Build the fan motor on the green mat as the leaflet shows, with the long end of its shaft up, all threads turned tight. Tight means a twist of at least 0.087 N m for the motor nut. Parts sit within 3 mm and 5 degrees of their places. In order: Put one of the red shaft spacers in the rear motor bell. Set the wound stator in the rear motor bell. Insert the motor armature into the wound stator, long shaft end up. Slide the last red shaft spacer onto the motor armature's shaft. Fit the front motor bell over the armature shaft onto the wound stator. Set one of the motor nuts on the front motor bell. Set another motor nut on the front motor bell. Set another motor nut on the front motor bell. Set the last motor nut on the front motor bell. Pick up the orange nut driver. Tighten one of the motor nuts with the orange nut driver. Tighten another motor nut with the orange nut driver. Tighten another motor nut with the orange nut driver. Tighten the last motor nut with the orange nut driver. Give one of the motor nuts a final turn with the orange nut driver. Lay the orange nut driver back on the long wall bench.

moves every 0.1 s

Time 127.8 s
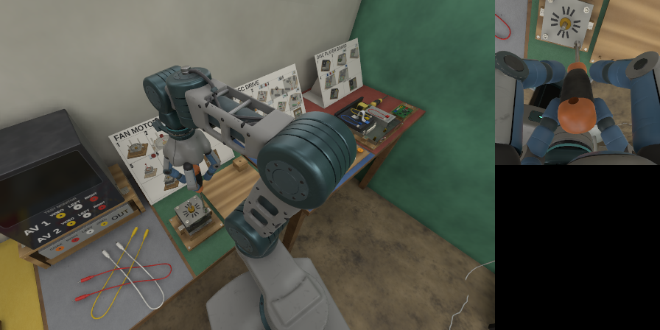C548 R463620347500600500597500525042t500469657i530500657m500531657r469500657e517552299

R500500500500444501500
R500500500500444501500
R501499500500443500500
R500500500500443500500
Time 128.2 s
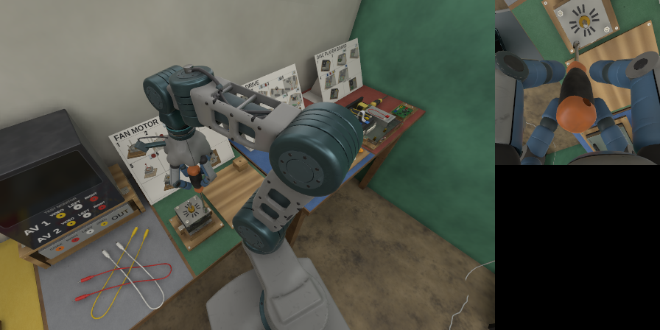C548 R463619347500600500546500589042t500469657i530500657m500531657r469500657e521552304

R500500500500444500500
R500500500500444500500
R500500500500443500500
R500500500499443500500
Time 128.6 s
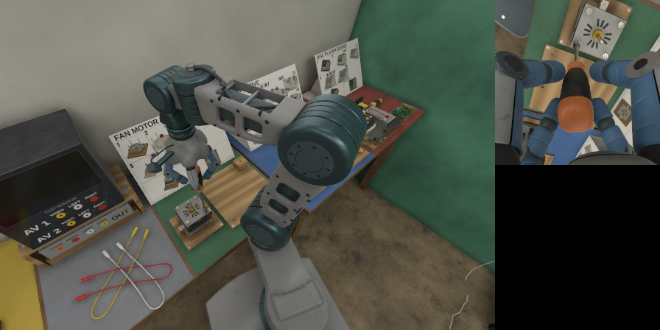C548 R463619347500600500465500594042t500469657i530500657m500531657r469500657e524551307

R500500500499444500500
R500500500500444500500
R500500500500443500500
R500500500500443500500
